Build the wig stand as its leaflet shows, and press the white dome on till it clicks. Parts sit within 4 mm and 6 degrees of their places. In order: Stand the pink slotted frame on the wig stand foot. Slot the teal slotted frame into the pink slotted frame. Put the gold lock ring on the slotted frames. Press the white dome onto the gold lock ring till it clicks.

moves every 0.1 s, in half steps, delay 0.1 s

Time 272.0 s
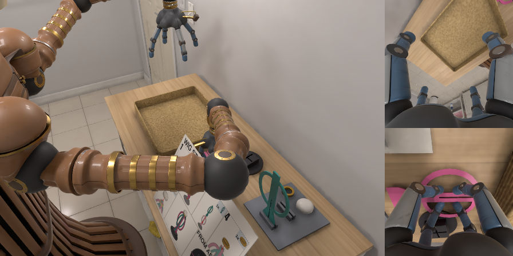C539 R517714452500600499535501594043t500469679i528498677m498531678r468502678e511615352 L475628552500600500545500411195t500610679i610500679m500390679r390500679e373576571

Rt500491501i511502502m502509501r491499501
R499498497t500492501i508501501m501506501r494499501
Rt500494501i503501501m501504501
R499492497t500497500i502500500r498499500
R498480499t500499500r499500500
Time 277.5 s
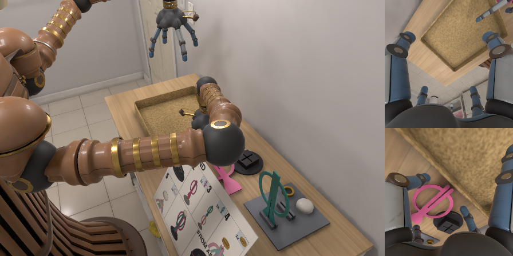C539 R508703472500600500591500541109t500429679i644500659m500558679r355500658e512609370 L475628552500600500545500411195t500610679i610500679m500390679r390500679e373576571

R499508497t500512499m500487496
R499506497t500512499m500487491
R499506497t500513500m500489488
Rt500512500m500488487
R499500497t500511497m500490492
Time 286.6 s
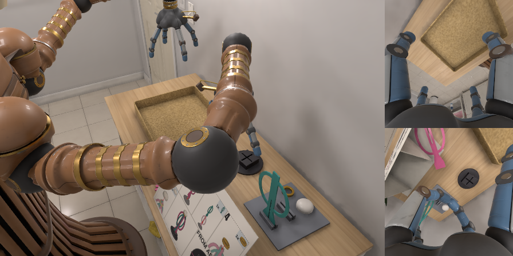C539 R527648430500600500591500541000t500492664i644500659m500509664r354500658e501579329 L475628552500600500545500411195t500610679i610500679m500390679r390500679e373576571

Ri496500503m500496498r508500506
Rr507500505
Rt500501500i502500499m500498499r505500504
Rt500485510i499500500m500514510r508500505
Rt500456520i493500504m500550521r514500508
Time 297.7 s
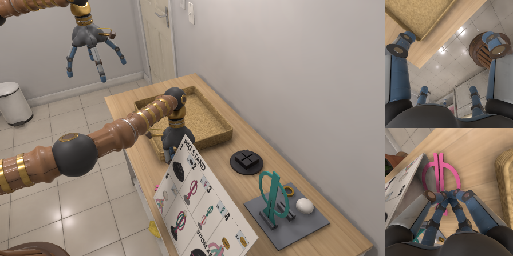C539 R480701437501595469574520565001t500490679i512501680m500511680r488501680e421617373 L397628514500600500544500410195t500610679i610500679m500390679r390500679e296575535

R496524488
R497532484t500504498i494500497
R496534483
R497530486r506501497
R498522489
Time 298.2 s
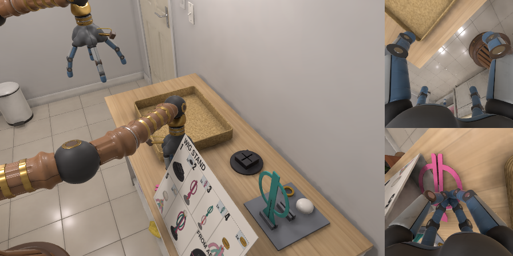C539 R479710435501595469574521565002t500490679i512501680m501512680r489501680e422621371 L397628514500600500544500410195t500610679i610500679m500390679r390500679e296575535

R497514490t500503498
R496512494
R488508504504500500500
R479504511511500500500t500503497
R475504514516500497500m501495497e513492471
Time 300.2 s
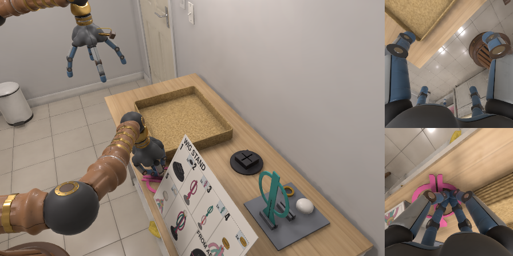C539 R454713444517598510579481559003t500490679i511501680m500512681r488501681e431619336 L397627514500600500544500410195t500610679i610500679m500390679r390500679e296575535

R467502496501512503500t500509495m500484491r517500491e499508502
R467502496501508503500t500509496i484499492e500506506
R467502496r516499491
R465502496
R465502496t500509495i485499491
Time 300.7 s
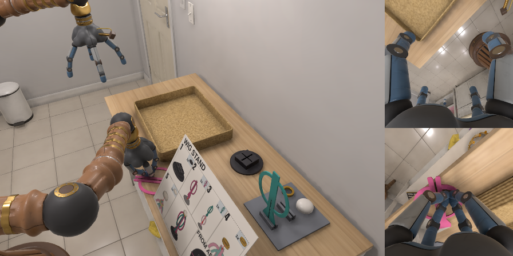C539 R446713444517598510583480552001t500490679i510501680m500511680r489501680e431619335 L397628514500600500544500410195t500610679i610500679m500390679r390500679e296576535

R467502496498502499500
R468502494
R470502495497500501500
R481502495e499500508
Re499500508
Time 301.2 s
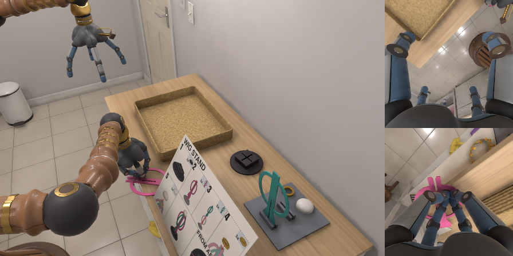C539 R437713443517598509583481552001t500491679i510501680m500511680r489501680e431620336 L397628514500600500544500410195t500610679i610500679m500390679r390500679e296575535

R497502497
hold
hold
R496486499
R497468497501500498500t500508495r516499491
R494454493501498492500t500501497i494499494m500493494r507499494
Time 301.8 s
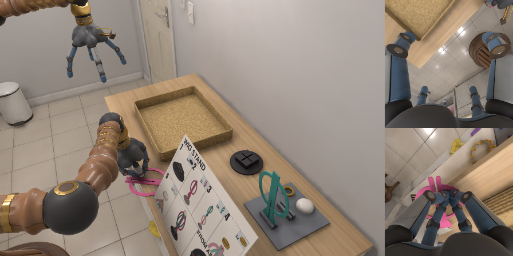C539 R437712443517598508583481552001t500490679i510501680m500511680r489501680e431618336 L397628514500600500544500410195t500610679i610500679m500390679r390500679e296575535

R486452486499494485500t500488500i509499498m500509498r491499498e501460496 Le509506499
R482466480500492477500t500487499i520500499m500521500r477500501e500460500
R478480479500490470500t500481501i520500500m500520500r480500500e498468499
R476490478501490468500e499474504
R476496478500490470500i507500501m500506500
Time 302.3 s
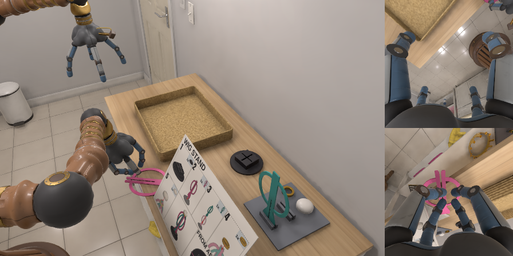C539 R434702440534594511576466556029t500477678i525500678m500526679r473500680e431608334 L397628514500600500544500410195t500610679i610500679m500390679r390500679e296575535

R478494479501490468500
R475502476501490468500t500499500
R475504476503490469500
R475506476502490471500e498500523
R475508476500490470500
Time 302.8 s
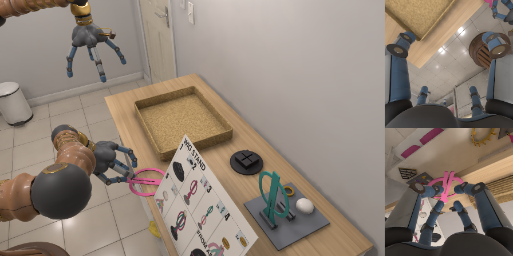C539 R428702434559579517556445562043t500468679i531500679m500531679r468500679e430606337 L397628514500600500544500410195t500610679i610500679m500390679r390500679e296576535

R476510478501490468500
R476512478501490468500
R479512477501490468500e491524546
R482514480501490468500e490526550
R487514482501492468500e489530552
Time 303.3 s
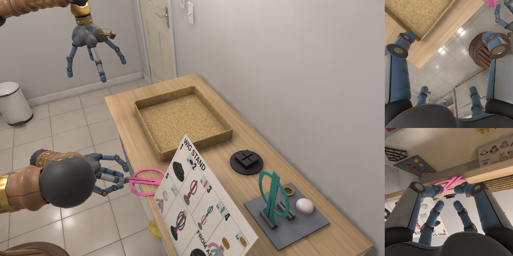C539 R423704429577559525531431566043t500468679i531500679m500531679r468500679e429609346 L397628514500600500544500410195t500610679i610500679m500390679r390500679e296576535

R491516484501492468500e488532549 Le508498501
R492520486501490468500e486536548 Le508504501
R494522487503490469500e484542548
R496522488502492471500
R495520490500492477500
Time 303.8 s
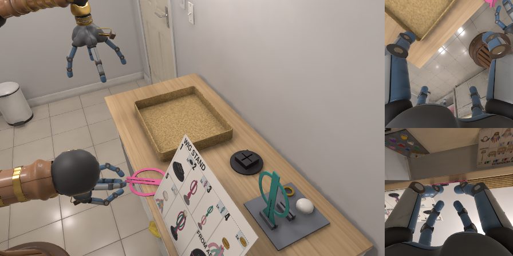C539 R421708426588533534502425566043t500468679i531500679m500531679r468500679e426618360 L397628514500600500544500410195t500610679i610500679m500390679r390500679e296576535

R496516494501494481500e493546508
R495518496501494485500e507588441
R496518492501496485500e512626383
R502516490503494480500e497622392
R502522490503490474500e486592433
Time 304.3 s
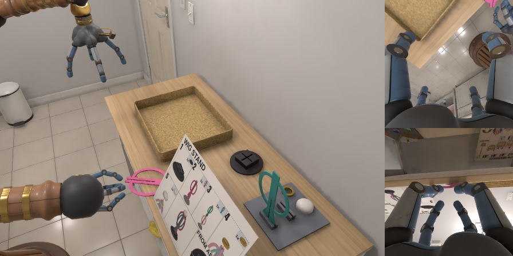C539 R420713425590517539485426566044t500468679i531500679m500532679r468500679e425639351 L397628514500600500544500410195t500610679i610500679m500390679r390500679e296576535

R498522493502490477500e485560465
R497516497502494484500e489536483
R499510497500496489500e492524486
Re496516482
Re498514478
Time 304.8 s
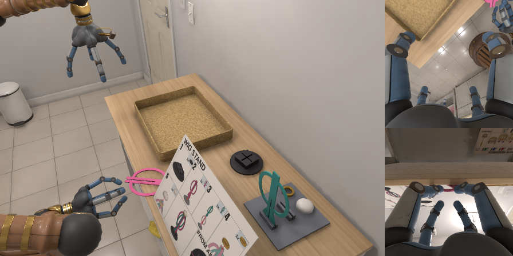C539 R420717424590501545469429563044t500468679i531500679m500531679r468500679e422655341 L397628514500600500544500410195t500610679i610500679m500390679r390500679e296576535

Re497514480
hold
hold
hold
hold
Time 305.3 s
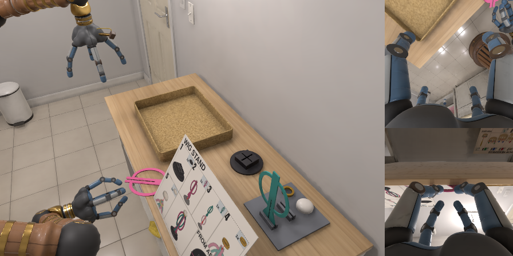C539 R420718423589500545469429563044t500468679i531500679m500531679r468500679e422658337 L397628514500600500544500410195t500610679i610500679m500390679r390500679e296576535

hold
R500500500
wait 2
R511498504e498510478
R524498511e495518462
R529498513e492522459
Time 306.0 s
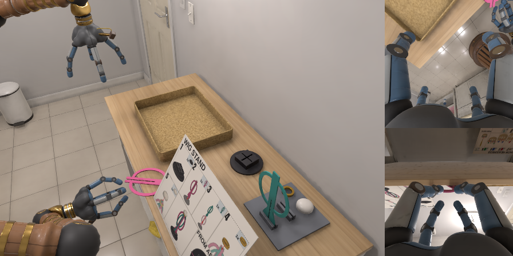C539 R421718425589500545469429563044t500468679i531500679m500531679r468500679e421659335 L397628514500600500544500410195t500610679i610500679m500390679r390500679e296576535

R527500512e491522460
R522498510e492518469
R517498506e495512479
R509498503e498504489
hold
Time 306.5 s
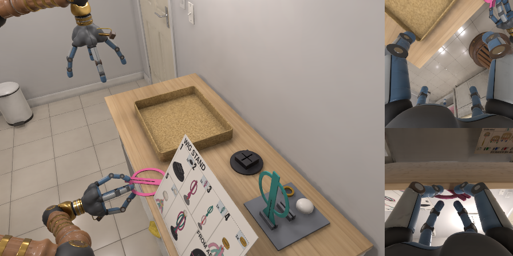C539 R428718428590500544469429563044t500468679i531500679m500531679r468500679e420664327 L397628514500600500544500410195t500610679i610500679m500390679r390500679e296576535

hold
Rt500503500i497500500m500498500r503500500
Rt500505500i495500500m500496500r505500500
Rt500505500i495500500m500496500r505500500
Rt500505500i495500500m500495500r506500500
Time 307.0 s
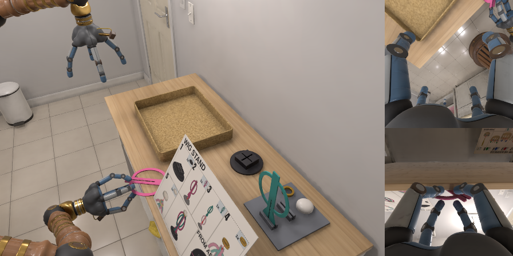C539 R428718428589500545469429563038t500472679i529500679m500529679r471500679e419664326 L397628514500600500544500410195t500610679i610500679m500390679r390500679e296576535

Rt500505500i495500500m500495500r506500500
Rt500505500i494500500m500495500r506500500
Rt500505500i494500500m500495500r506500500
Rt500505500i494500500m500495500r506500500
Rt500505500i494500500m500495500r506500500
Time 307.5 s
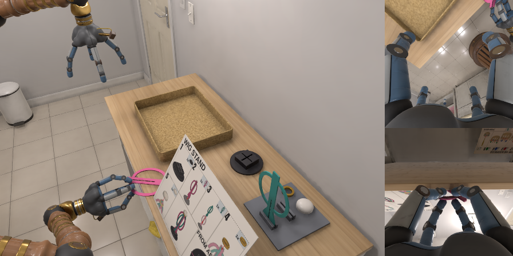C539 R428718428589500545469429563024t500479679i521500679m500523679r479500679e419664326 L397628514500600500544500410195t500610679i610500679m500390679r390500679e296576535

Rt500505500i494500499m500495500r506500499
Rt500505500i494500499m500495500r507500499
Rt500505500i494500500m500495500r506500500
Ri499500500m500494500r501500500
Rt500500499m500494500
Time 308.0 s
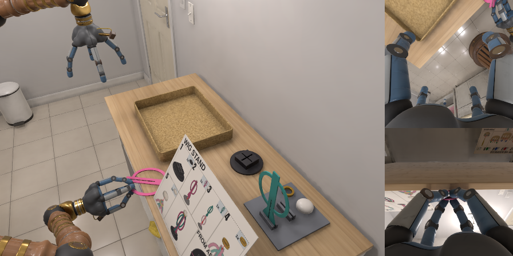C539 R428718428589500545469429563011t500486680i514500680m500516679r485501680e419664326 L397628514500600500544500410195t500610679i610500679m500390679r390500679e296576535

Rt500507496i490500494m500492495r511499494
Rt500518489i473500484m501477484r528499483
Rt500528481i461501471m501465471r540499470
Rt500530478i460501467m501461467r542498465
Rt500528479r541498466
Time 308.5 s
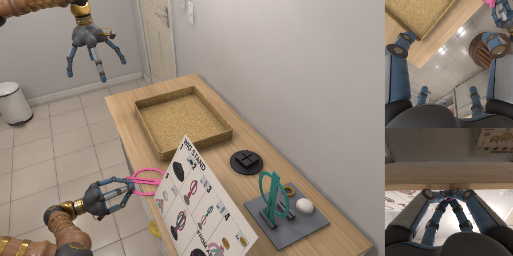C539 R428718428589500545469429563004t500489678i510499678m499512678r489502678e419664326 L397628514500600500544500410195t500610679i610500679m500390679r390500679e296576535

Ri461501468r541497466
R499496497
R499484497e496508482
R499472497e492516465
R499468497e487520459
R499470497e486520463
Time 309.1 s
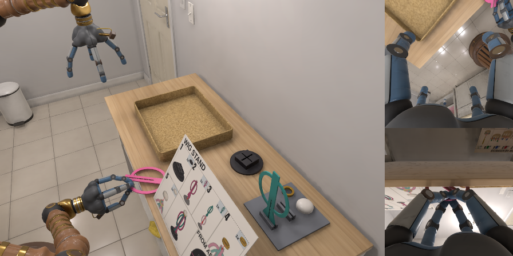C539 R429714428590501545469429564003t500489677i510499678m499512677r489502678e419665322 L397628514500600500544500410195t500610679i610500679m500390679r390500679e296576535

R499480497t500527480i462502468r541496466e487520472
R498492499e489518479
Re487518482
R501496498e488516485
Re493510491
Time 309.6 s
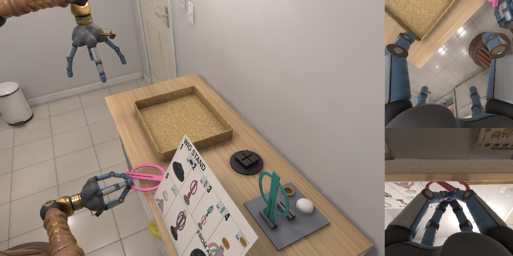C539 R428710428589501545469429564003t500489678i510499677m499512677r489502678e415671314 L397628514500600500544500410195t500610679i610500679m500390679r390500679e296576535

hold
R498498499501498498500
Ri462503469m502462468r541495466
R498496499
R494482500e490512488
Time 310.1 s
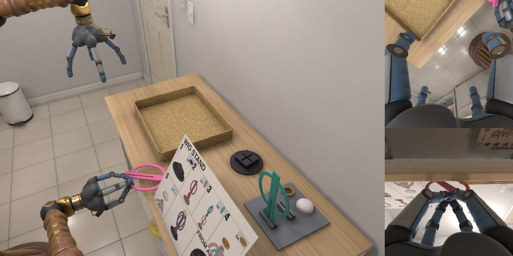C539 R429710428589500545468429563003t500489678i510499677m499512677r489502678e414672313 L397628514500600500544500410195t500610679i610500679m500390679r390500679e296576535

R489464502501500503500e483520477
R486444503500498504500e494506483
R483426506500498506500e509486493
R485414507498496510500t499527480r541494466e517472496
R488412508497494514500e517468494
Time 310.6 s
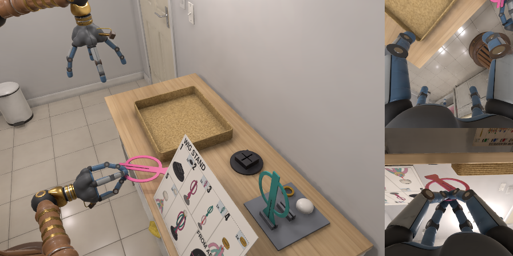C539 R425696430588505547471428563003t500489677i510499677m499512677r489502678e413673309 L397628514500600500544500410195t500610679i610500679m500390679r390500679e296576535

R496410505497492518500e518462485
R502412501495490524500e518456479
R506422500494490528500e518454475
R511434500496490528500e516454474
R513442500496488528500t499527480i462504470m503462468r541493466
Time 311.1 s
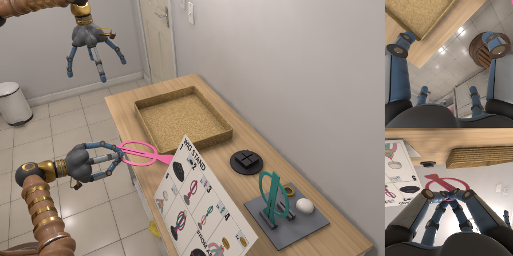C539 R425674432581527553483426565003t500489678i510499677m499512677r489502678e418662305 L397628514500600500544500410195t500610679i610500679m500390679r390500679e296576535

R513446499495488530500
R513450499495488530500
R515456501493488530500
R517460500493488530500
R517462500495488530500e508454478
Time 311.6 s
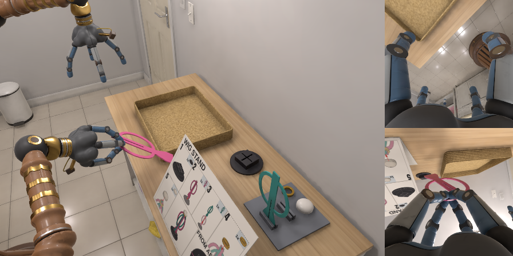C539 R429662433563551558497427568003t500489678i510499678m499512677r489502678e422650298 L397628514500600500544500410195t500610679i610500679m500390679r390500679e296576535

R519466501495488530500
R523466502495488530500t499527480r541492466
R525466501495488530500
R527468502493488530500
R532470501493488530500
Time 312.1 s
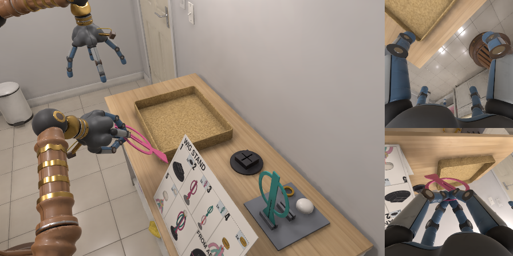C539 R434653433539570560510432572003t500489678i510499678m499512677r489502678e424638294 L397628514500600500544500410195t500610679i610500679m500390679r390500679e296576535

R533470502495490530500
R535472502495490530500
R537474505495488530500e510478525
R538478506495488530500t499527480i463505470m503461467r541491466
R542480503493490530500t499527480
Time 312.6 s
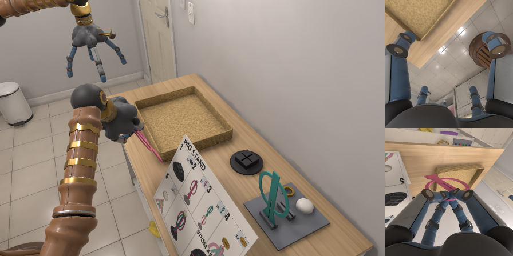C539 R443646435510580559521441578003t500489678i510499678m499512677r489502678e426631297 L397628514500600500544500410195t500610679i610500679m500390679r390500679e296576535

R544482503493490530500t499527480
R545484506493490530500t499527480
R545488506496490528500t499527480r541490466
R541492505495490526500t499527480
R531494503495492519500t499527480e506484547
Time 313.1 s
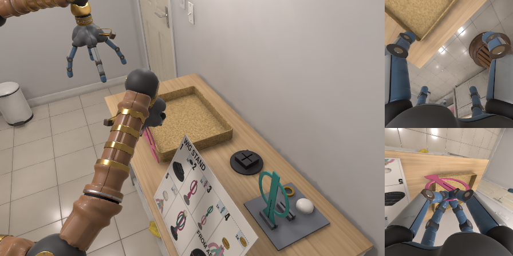C539 R455642436479582553528453584003t500489678i510499678m499512677r489501678e429627310 L397628514500600500544500410195t500610679i610500679m500390679r390500679e296576535

R518496503498496512500t499528480i463506470e506486536
R509498499t499528480e503494520
R503498497499500502500t499527480m504461467e500498511
Rt498527480
Rt498528480
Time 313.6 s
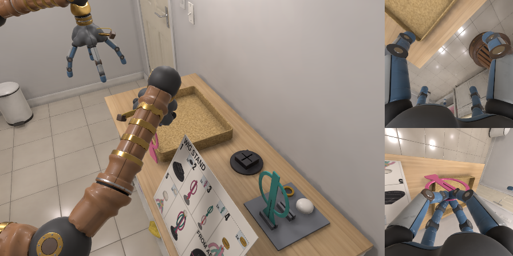C539 R459641437470581551529457585003t500489678i510499678m499512677r489501678e430624317 L397628514500600500544500410195t500610679i610500679m500390679r390500679e296576535

Rt498528480
Rt498528480r541489465
Rt498528480
Rt498528480
Rt498528480
Rt498528480e503476499
R498498499t498528480e502454488
Rt498528480e500450487 Le509508499
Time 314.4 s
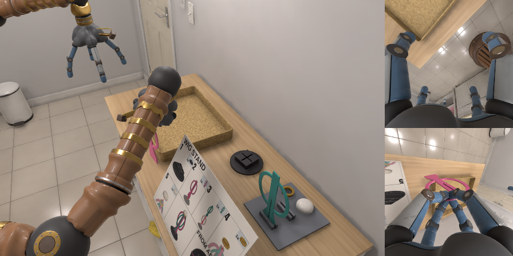C539 R459642437470581550529458586003t500489678i510499678m499512677r489501678e431621316 L397628514500600500544500410195t500610679i610500679m500390679r390500679e296576535

Rt498528480e500450489 Le507498498
Rt498528480e498448489
Rt498528479i463507470e498448495
Rt498528479r541488465e496446499
Rt498528479e496452500
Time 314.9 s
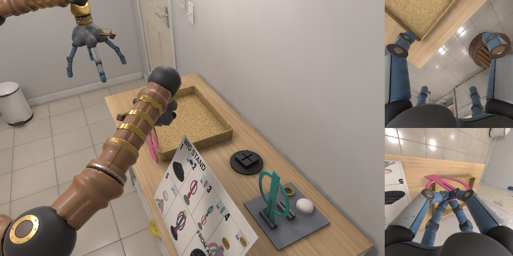C539 R459642437470581550529458586003t500489678i510499678m499512677r489501678e430606311 L397628514500600500544500410195t500610679i610500679m500390679r390500679e296575535

Rt498528480e495450502
Rt498528480e495464502
Rt498528480
Rt498528480m505461467
Rt498528480i463507471
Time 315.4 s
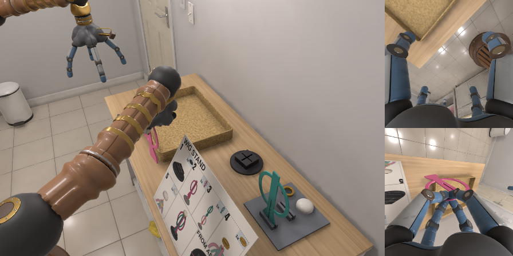C539 R459641437471581551529457586003t500489678i510499678m499512677r489501678e429595310 L397628514500600500544500410195t500610679i610500679m500390679r390500679e296575535

Rt498528480
Rt498528480
Rt498528479
Rt498528479 B503500500
Rt498528479r541487465 B508500500
Rt498528480 B513500501
Rt498528480 B518499501
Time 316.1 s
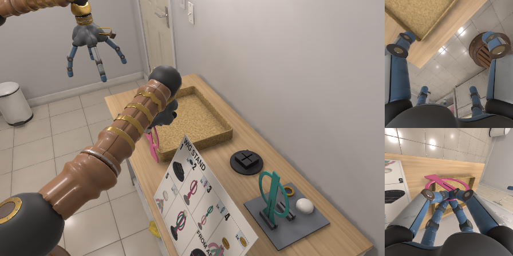C539 R460641437471581551529457585003t500489678i510499678m499512677r489501678e430595311 L398627514500600500544500410195t500610679i610500679m500390679r390500679e297575536

Rt498528480 B523499501
Rt498528480i463508471 B527499501
Rt498528479 B530499501
Rt498528479 B533499501
Rt498528479 B536499501
